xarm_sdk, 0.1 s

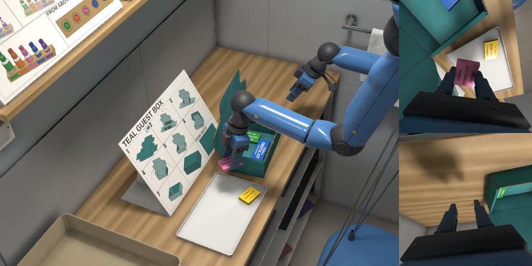R 456 -169 130, 50 5 -87, -10 100 0, 40. L 524 229 120, 13 16 -98, -77 64 0, 44. Base. Camera 3 1328 1309, 37 -65 -66, -89 -45 -6
right.set_servo_cartesian([455.9, -169.1, 130.1, 179.9, 30.0, -174.4])
right.set_gripper_position(362)
left.set_servo_cartesian([524.1, 228.9, 120.0, 179.9, 11.6, -129.8])
left.set_gripper_position(402)
base.move(0.0, 0.0, 0.0)

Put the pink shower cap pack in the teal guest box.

right.set_servo_cartesian([455.8, -169.4, 130.1, 179.8, 30.0, -174.4])
left.set_servo_cartesian([524.3, 160.3, 118.9, 180.2, 11.6, -146.4])
left.set_gripper_position(325)
base.move(0.0, -0.1, 0.0)
